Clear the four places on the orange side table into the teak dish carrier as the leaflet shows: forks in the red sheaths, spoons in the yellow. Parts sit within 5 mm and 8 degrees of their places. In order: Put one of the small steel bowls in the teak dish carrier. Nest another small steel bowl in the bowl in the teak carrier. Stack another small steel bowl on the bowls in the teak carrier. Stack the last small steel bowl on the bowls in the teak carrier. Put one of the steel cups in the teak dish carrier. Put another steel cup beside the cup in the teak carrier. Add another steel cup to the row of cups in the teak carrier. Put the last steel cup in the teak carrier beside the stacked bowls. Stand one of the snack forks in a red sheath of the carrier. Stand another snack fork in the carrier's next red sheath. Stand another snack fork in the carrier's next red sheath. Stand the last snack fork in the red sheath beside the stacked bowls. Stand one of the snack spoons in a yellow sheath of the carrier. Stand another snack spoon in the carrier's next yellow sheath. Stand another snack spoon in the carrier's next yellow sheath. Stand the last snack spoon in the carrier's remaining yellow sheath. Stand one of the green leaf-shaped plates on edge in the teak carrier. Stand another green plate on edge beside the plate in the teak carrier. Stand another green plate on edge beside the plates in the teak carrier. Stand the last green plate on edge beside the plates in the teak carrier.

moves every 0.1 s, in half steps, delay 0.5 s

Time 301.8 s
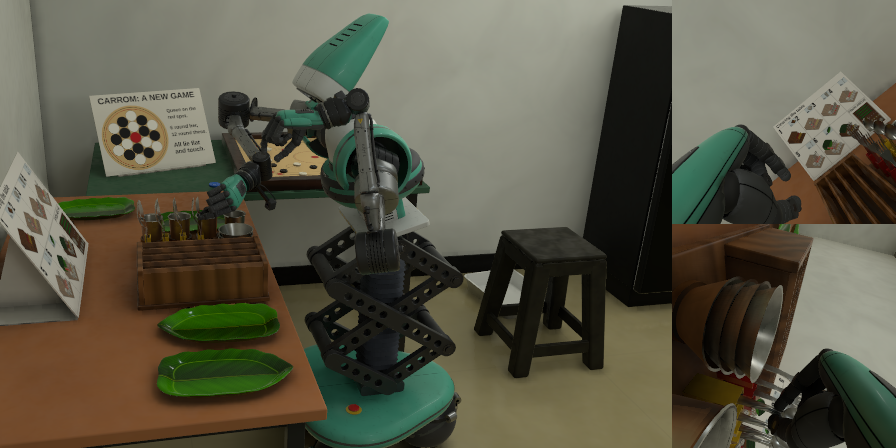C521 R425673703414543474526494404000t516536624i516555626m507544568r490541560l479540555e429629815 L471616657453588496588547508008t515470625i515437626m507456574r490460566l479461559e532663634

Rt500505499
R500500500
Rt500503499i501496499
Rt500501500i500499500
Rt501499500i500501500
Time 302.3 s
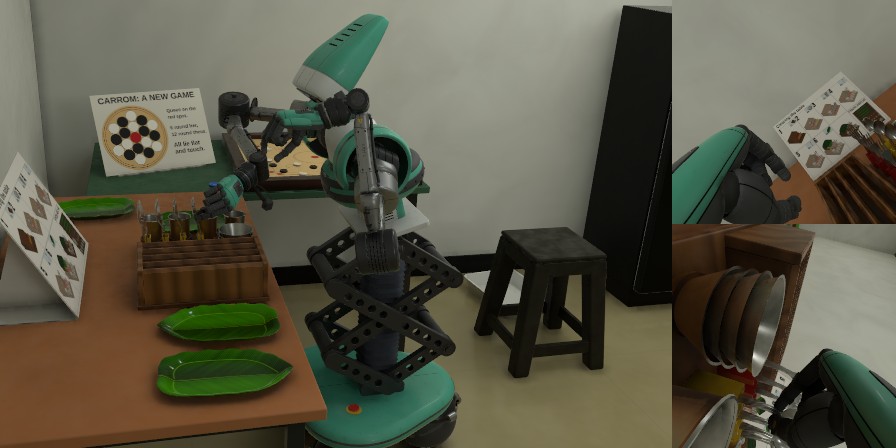C521 R423673702414544474526494404000t516536624i516555626m507544568r490541560l479540555e429629815 L471616657453588496588547508008t515470625i515437626m507456574r490460566l479461559e532663634

Rt501499500i500501500
Rt501498500i500502500
Rt500497500i499503500
Rt500494500i499507500m500500501r500500501l500500501
Rt499497500m500500502r500500502l500500502
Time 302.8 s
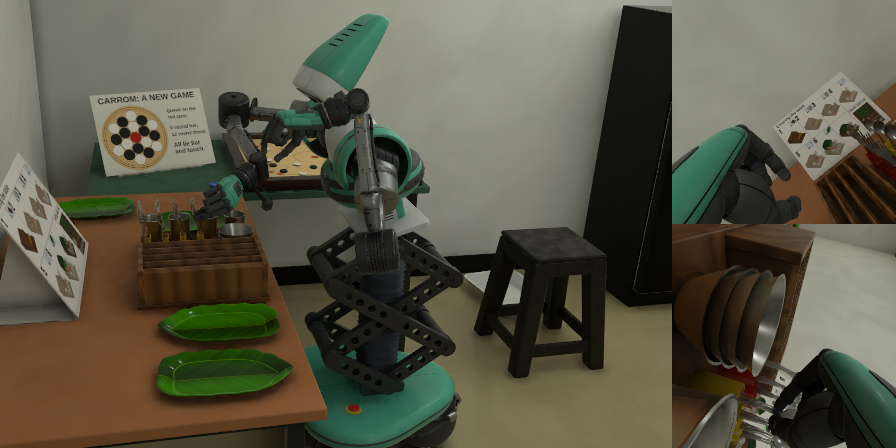C521 R423673702414544474526494404000t515535624i516555626m507544568r490541560l479540555e429629815 L471616657453588496588547508008t515470625i515437626m507456574r490460566l479461559e532663634

Rm500499503l500499503
Rm500499503r500500502
Rm500500503r500500502l500499502
Rr500500502l500500502
R503498500m499500502r500500502
R513494505r500500502
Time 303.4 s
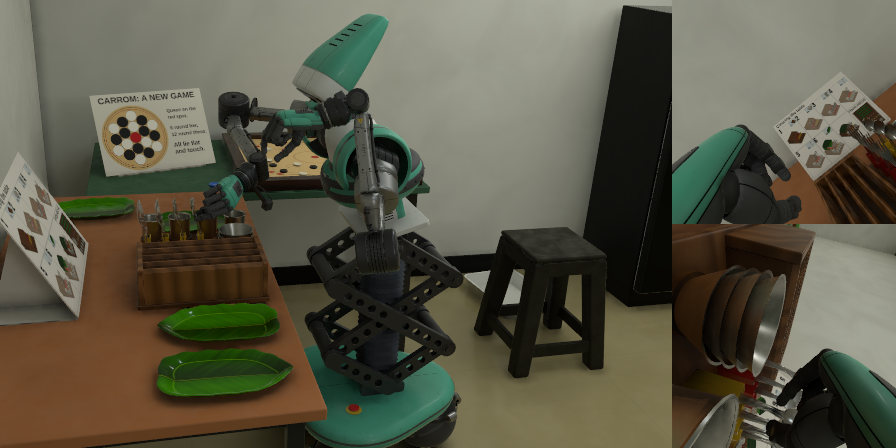C521 R423673702414544474526494404009t515530625i515562626m507544570r490541562l479540556e429629815 L471616657453588496588547508008t515470625i515437626m507456574r490460566l479461559e532663634

R524484508m500500501
R532468508e501474501
R534454510
R529458508
R518468505
R508482503
hold
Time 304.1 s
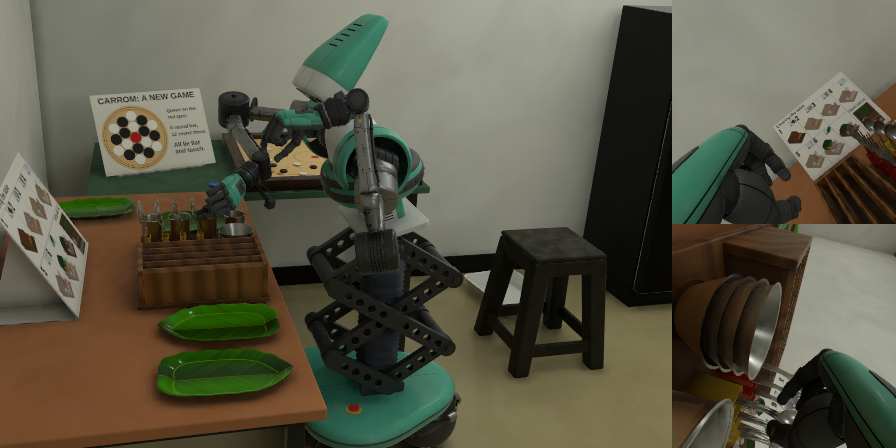C521 R426672703414544474526494404008t515530625i515564626m506543574r490541566l478539559e429629815 L471616657453588496588547508008t515470625i515437626m507456574r490460566l479461559e532663634

hold
hold
R503480497497506494500t500501500i500499500
R504462493493516490500
R500454489488530481500e500482462
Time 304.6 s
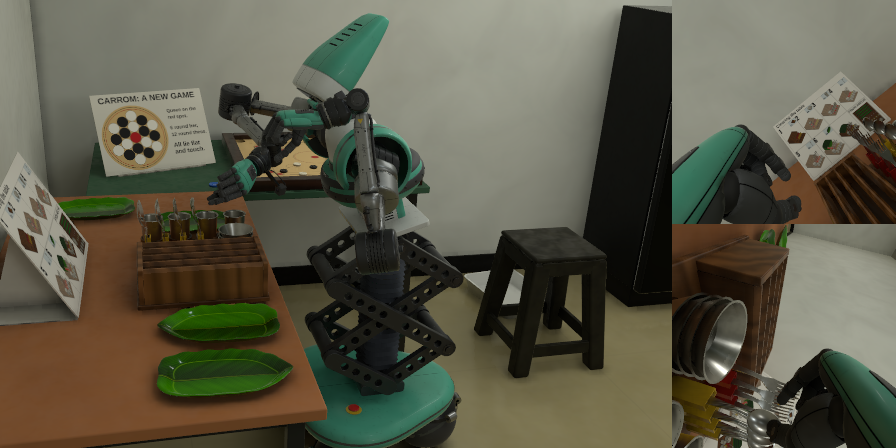C521 R432663705414544474526494404009t515530625i515564626m507543574r490541566l478539559e430623815 L471616657453588496588547508008t515470625i515437626m507456574r490460566l479461559e532663634

R496454484483538472500e502488449
R485460478479542468500e499500452
R473468476474542467500e500506456
R460476477473540465500
R450478478473538465500
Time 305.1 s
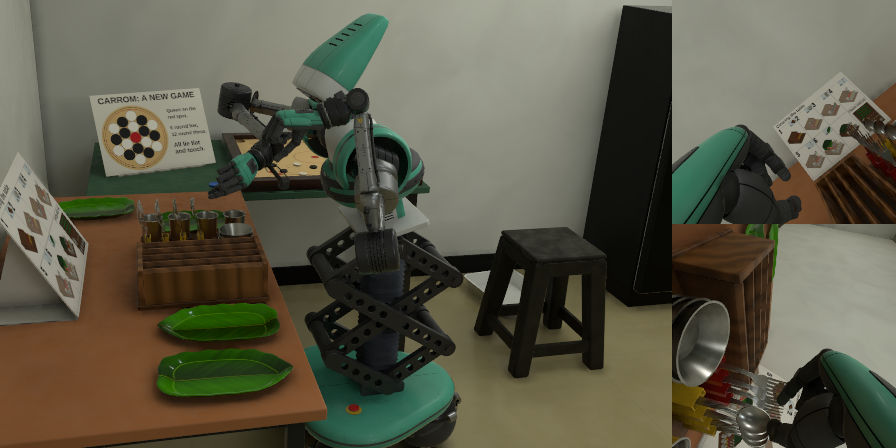C521 R432658704414548480517489402007t515531625i515563626m507543574r490541566l478539559e430621813 L471616657453588496588547508008t515470625i515437626m507456574r490460566l479461559e532663634

R440482479473538462500
R433486481473538462500
R426490482473540465500
R420494482474540467500e502514473
R414502484476540465500e504512472
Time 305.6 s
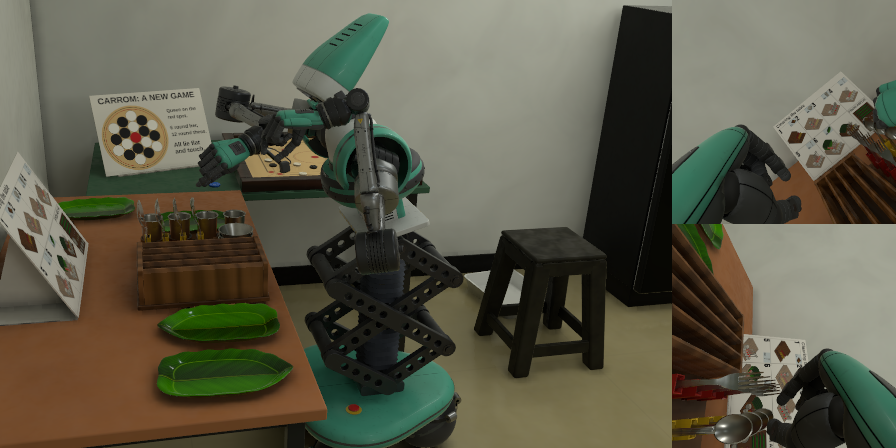C521 R425649698429571497473470409007t515531625i515563626m507543574r490541566l478539559e430621801 L471616657453588496588547508008t515470625i515437626m507456574r490460566l479461559e532663634

R413506488476542468500e505512468
R420516493478544474500
R428524496481544477500
R450528500486534485500
R474526502490524493500
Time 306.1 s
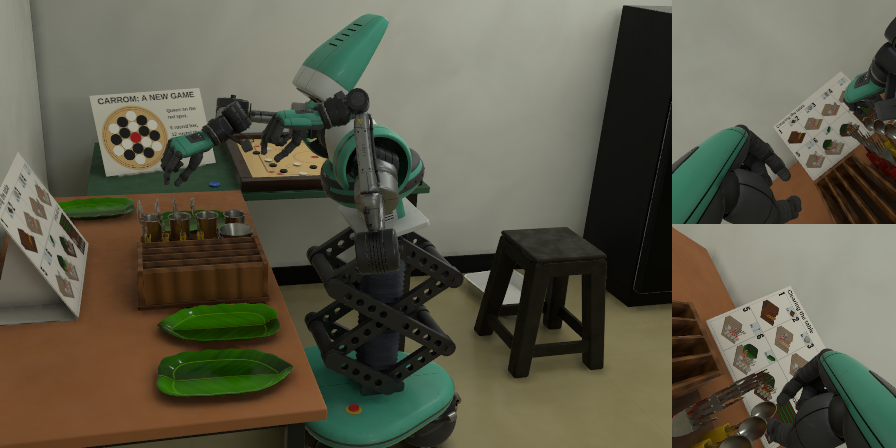C521 R406647693458591499431468435007t515531625i515563626m507543574r490541566l478539559e430627794 L471616657453588496588547508008t515470625i515437626m507456574r490460566l479461559e532663634

R491516503
R499504501499504501500
hold
hold
R500510497
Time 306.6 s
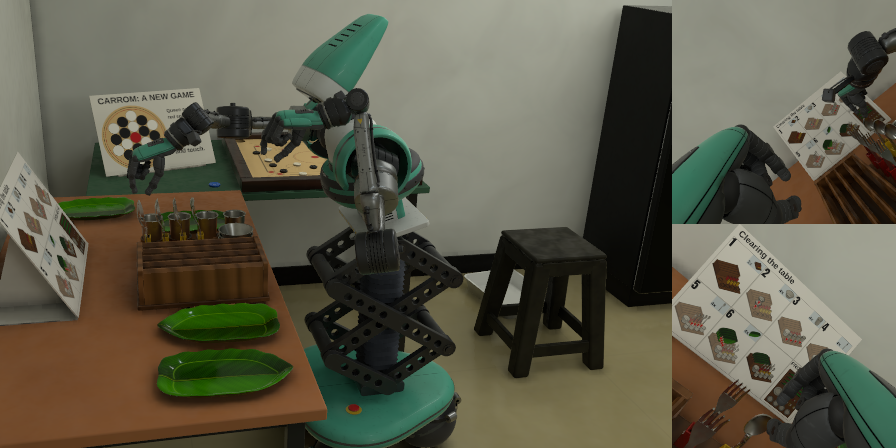C521 R389653691478597495407478470007t515531625i515563626m507543574r490541566l478539559e432631785 L471616657453588496588547508008t515470625i515437626m507456574r490460566l479461559e532662634

R499522496
R497528497500502500500
R500524500
R501512501
hold
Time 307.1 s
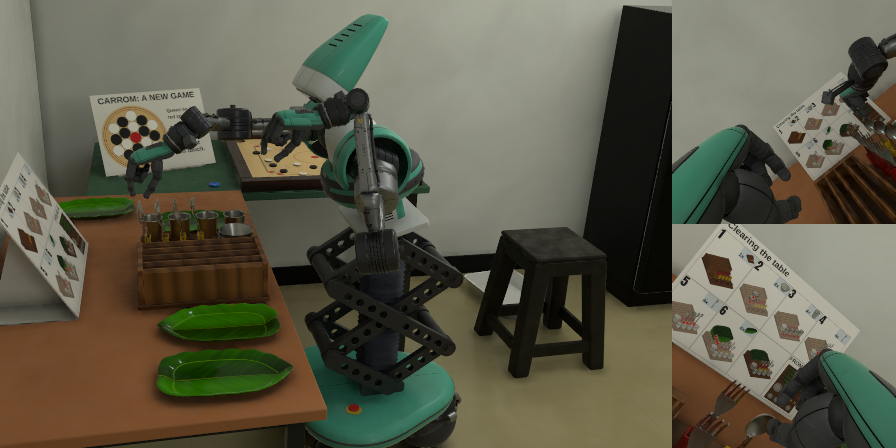C521 R388655691478597494406477474007t515531625i515563626m507543574r490541566l478539559e433632784 L471616657453588496588547508008t515470625i515437626m507456574r490460566l479461559e532663634

R500500500
hold
Rt500503500i500495500
Rt500506500i501493500
Ri501492500
